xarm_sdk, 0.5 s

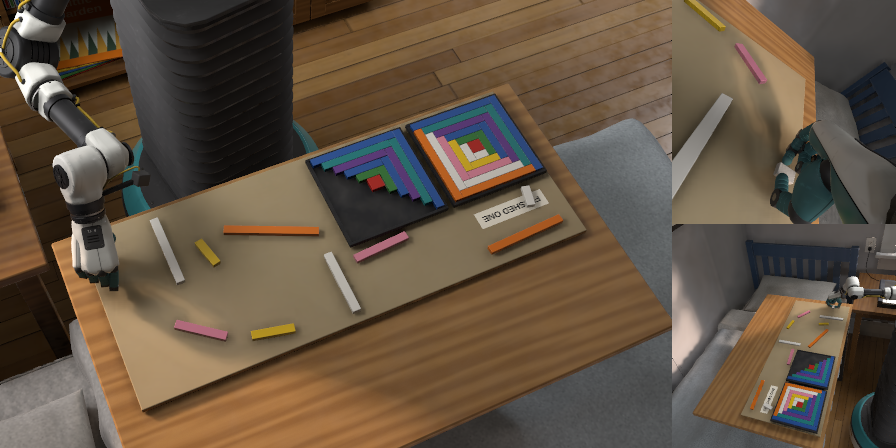R 446 -460 15, -1 0 -100, 94 -35 -1, 4, tips 18 32 107, 18 59 108, 6 44 69, -10 40 61, -21 40 55. Base. Camera 1300 -621 1563, -40 32 -86, 56 83 4
arm.set_servo_cartesian([445.9, -460.1, 14.9, -179.6, 0.4, 69.7])
arm.set_gripper_position(36)
arm.move_thumb(17.5, 32.3, 106.5)
arm.move_index(18.2, 59.3, 108.4)
arm.move_middle(6.3, 43.5, 68.9)
arm.move_ring(-9.8, 39.8, 60.9)
arm.move_little(-20.8, 39.9, 55.0)
base.move(0.0, 0.0, 0.0)

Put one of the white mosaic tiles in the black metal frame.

arm.set_servo_cartesian([445.8, -452.8, 32.4, -180.0, 0.3, 69.1])
arm.set_gripper_position(0)
arm.move_thumb(18.7, 37.2, 104.4)
arm.move_index(19.1, 52.3, 104.3)
arm.move_middle(6.3, 43.6, 64.0)
arm.move_ring(-9.8, 40.8, 57.9)
arm.move_little(-21.2, 40.7, 51.8)
